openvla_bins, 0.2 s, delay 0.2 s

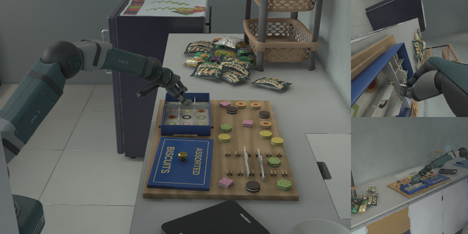R 36 -56 1728, 57 71 41, 8 -54 84, 0, tips 15 40 125, 16 53 126, 7 45 65. Base. Camera 783, -1 -90 -44

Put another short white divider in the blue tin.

128 131 129 128 128 128 0 128 128 128 128 128 128 128 128 128 128 128 128
